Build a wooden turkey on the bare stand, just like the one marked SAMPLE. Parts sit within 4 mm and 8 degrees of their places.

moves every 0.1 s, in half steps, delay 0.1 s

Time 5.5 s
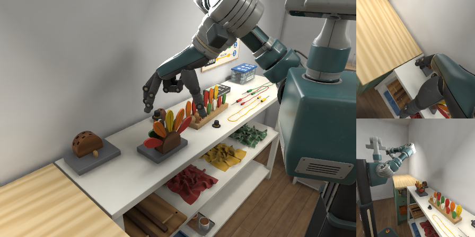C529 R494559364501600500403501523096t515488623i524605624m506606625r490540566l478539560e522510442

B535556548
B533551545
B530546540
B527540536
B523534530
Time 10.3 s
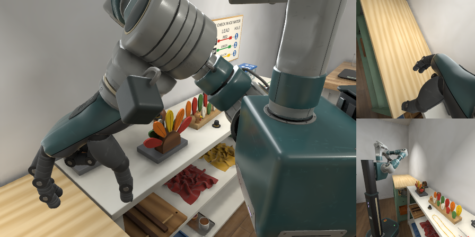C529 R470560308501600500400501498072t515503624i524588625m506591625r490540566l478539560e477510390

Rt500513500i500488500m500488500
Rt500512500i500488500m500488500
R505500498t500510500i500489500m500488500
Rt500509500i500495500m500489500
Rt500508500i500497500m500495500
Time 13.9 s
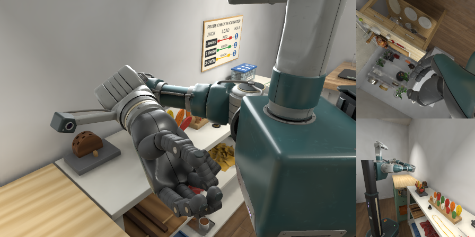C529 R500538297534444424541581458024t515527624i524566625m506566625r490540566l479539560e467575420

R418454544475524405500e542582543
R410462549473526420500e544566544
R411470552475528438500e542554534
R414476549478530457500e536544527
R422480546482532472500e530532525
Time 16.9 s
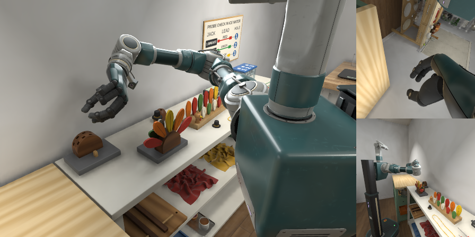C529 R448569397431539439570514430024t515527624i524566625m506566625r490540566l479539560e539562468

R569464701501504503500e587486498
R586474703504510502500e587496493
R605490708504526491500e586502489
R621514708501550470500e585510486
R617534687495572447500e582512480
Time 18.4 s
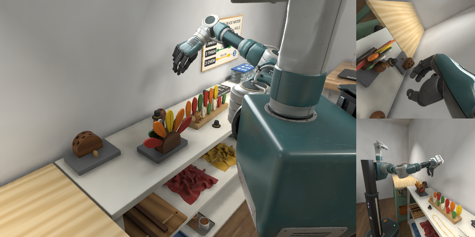C529 R504582503464593506435480427024t515527624i524566625m506566625r490540566l479539560e582563458

R543516546480562480500e513504495
R544514544481560483500e515506491
R544514540481556485500e512502492
R543512537482554487500e512500492
R542510534484552491500e514504493
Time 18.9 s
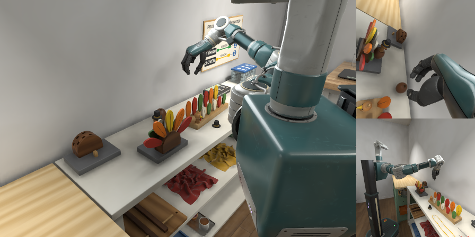C529 R517587515483599502405485474024t515527624i524566625m506566625r490540566l479539560e587563455

R540510533486550492500e511504494
R537508530485546493500e507504494
R536508527487542494500e506500496
R533506524488540497500e509502495
R531504523490538498500e507502494
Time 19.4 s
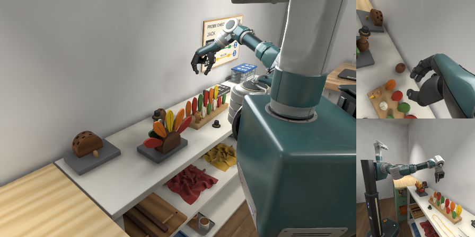C529 R527589523489599495401490514024t515527624i524566625m506566625r490540566l479539560e590564453

R530504520492534499500e506504496
R527504519492532499500
R524504515494528499500
R522504514494524499500
R519502511496522500500
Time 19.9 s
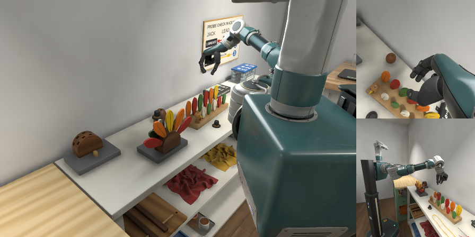C529 R536591529488599490411494545024t515527624i524566625m506566625r490540566l479539560e593564451

R516502509496518500500e499508502
R513502506498514499500
R508500506498512499500
R507500503498510499500
hold
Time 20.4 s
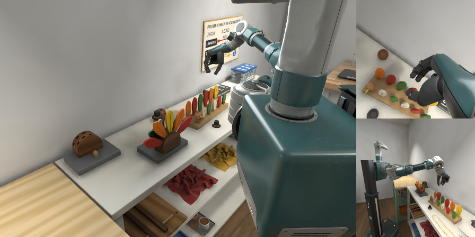C529 R540591532487598489419495558024t515527624i524566625m506566625r490540566l479539560e594564450

R501500498500502500500
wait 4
R497498497
R494498495
hold
R495498496
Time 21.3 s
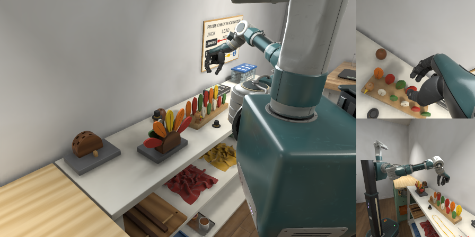C529 R540591532486598489420495559024t515527624i524566625m506566625r490540566l479539560e595564450

R497498497
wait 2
R497510497
R497526497
R496554498
R496580498
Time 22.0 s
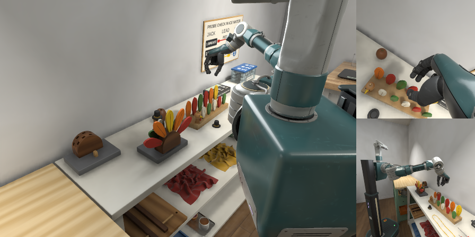C529 R539594532486598489420495559024t515527624i524566625m506566625r490540566l479539560e595565449

R496600498
R496608498
R495600496500502500500
R495588496
R497562497
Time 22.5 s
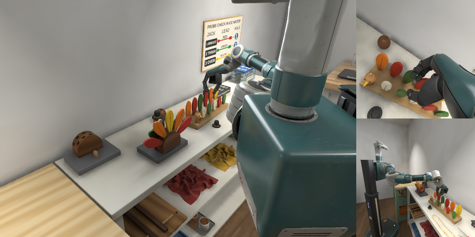C529 R539621532486598488420496560024t515527624i524566625m506566625r490540566l479539560e595579447

R499538497
R499516497
hold
hold
R497506497t500502500i500499500m500499500
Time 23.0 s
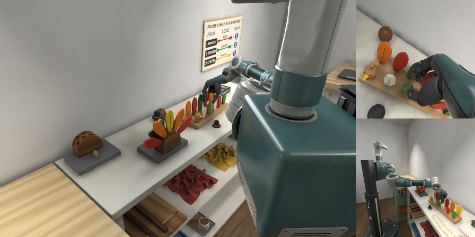C529 R539628532486598489420496560024t515527624i524566625m506566625r490540566l479539560e595582447

R497516497t500505500i500495500m500495500
R498530499t500505500
R498538499498500499500t500505500i500495500m500495500
R496534498t500505500i500495500m500495500
R496522498t500504500i500495500m500495500
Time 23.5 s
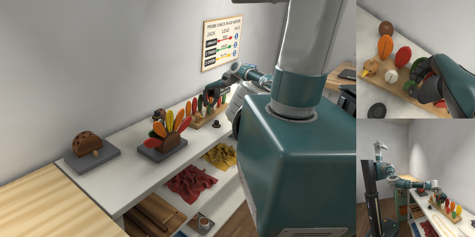C529 R539635532486598488420496560011t515534624i524560625m506560626r490540566l479539560e593585447

R499510497t500505500i500495500m500495500
Rt500505500i500495500m500494500
Rt500501499i500499499m500499499
Rt500506498i499498499m500498498l500500499
Rt501511496i499496498m500497497r500500497l500500497
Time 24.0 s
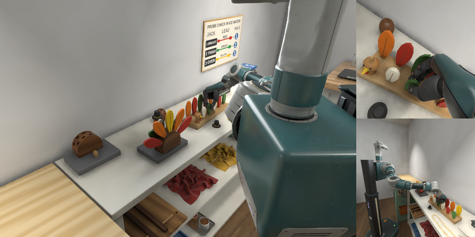C529 R539637532486598488420496560005t515536625i524556625m506556625r490540566l479539559e593586447

R497496497t501512496m500495498
R497484497i499495498m500495498r500500497l501500497
R497470497i499494498m500494498r500500497l501501498
R497450497l501501498
R494430495501500498500m499494497r500500497l500500498
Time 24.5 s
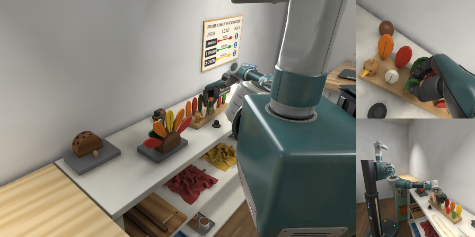C529 R539633532486598488420496560003t515537624i524556625m507556625r490540562l479540555e593584447

R489406491
R481392485503500499500r500501497l500500498
R464398473504500495500
R446418460507500494500e509450500
R420450444510502492500r500501498l500501498
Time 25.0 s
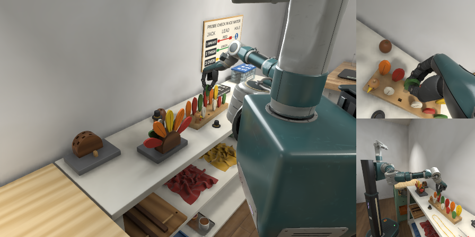C529 R534609528489599490420497560003t515537624i524556625m506555625r490541558l478540553e596573447

R402476429511502490500
R390490422511502490500
R389494421513502491500t502511496m500495498r500502499
R389496421514502489500e470464524
R390496419514502489500e451470535
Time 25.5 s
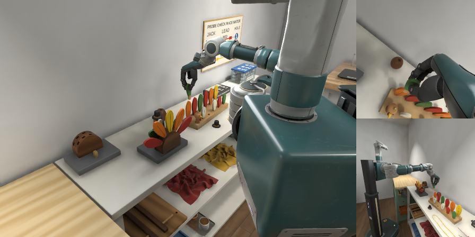C529 R506604509500600503421498561003t516537624i524556625m506556625r490543556l478541551e595559449

R387496420511502490500e440474541
R387496420511502490500e424480547
R389496421512502488500e411490550
R390494419514502489500e398502550
R390498419514502489500e384510548
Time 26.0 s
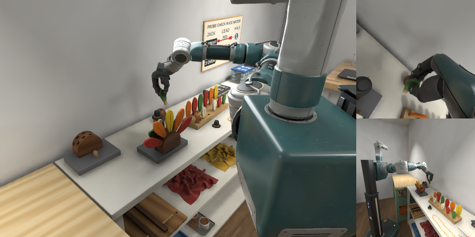C529 R481603492509599513422499562003t516537624i524556625m507556625r490543556l478541551e581555458

R391502422514502489500e366520543
R391508422514502489500
R390512422514502489500
R393514421514502489500
R393516421514504489500
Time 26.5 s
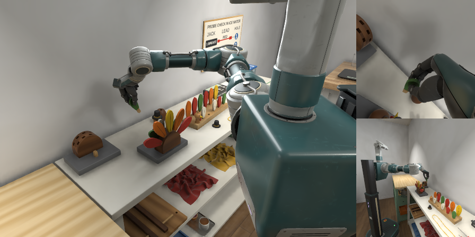C529 R452605473519595525423499563003t516537624i524556625m507556625r490543556l478541551e547561468

R393516421514502489500
R393518421514502489500
R395516422514502489500e355534443
R395518422514502489500e362524431
R395518422514502489500e370516419
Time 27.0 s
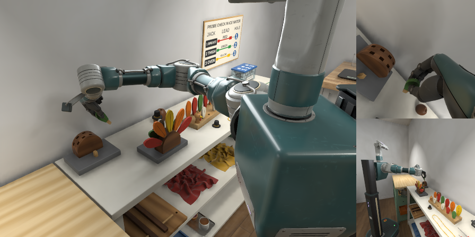C529 R422609452531588536424500566003t516537624i524556625m507556625r490543556l478541551e499573456

R395522422514502489500e379512408
R396524424513502491500
R402530429513500491500
R425532446512500492500
R452530465509500495500
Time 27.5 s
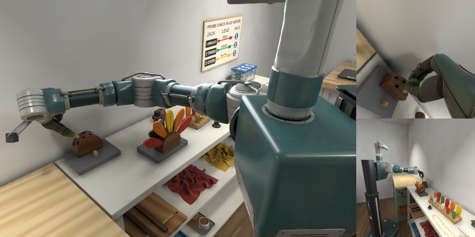C529 R398615435540580545426500567003t516537624i524556625m507556625r490543556l478541551e476575435

R482522487
R500514500
R506506505
hold
hold
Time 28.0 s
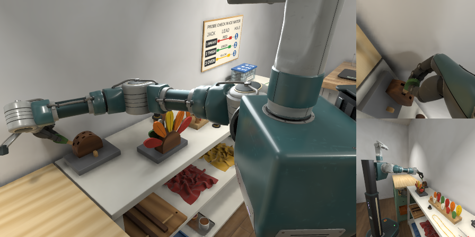C529 R394620433541578547426499567003t516537624i524556625m507556625r490543556l478541551e470577426

hold
hold
hold
R506498501
hold
R507498499
